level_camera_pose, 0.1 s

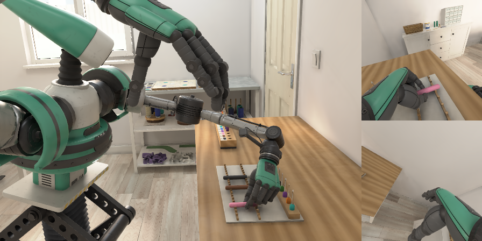R -13 88 410, 0 100 0, 97 0 -26, 96, tips 15 -12 123, 21 106 124, 4 106 125, -13 107 122, -28 104 102. L 167 497 822, -48 87 -7, 2 9 100, 2, tips 15 -35 124, 16 -60 125, 7 -44 73, -10 -40 65, -21 -39 58. Base. Camera 522, -1 28 96, 100 5 0
R497522352500600500597500474096t500500500i500500500m500500500r500500500l500500500 L542624456452587493502509600002t500500500i500500500m500500500r500500500l500500500 B500500500

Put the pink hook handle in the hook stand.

L542624456452587493502509600000t500492498i501508498m500500497r500500497l501499498
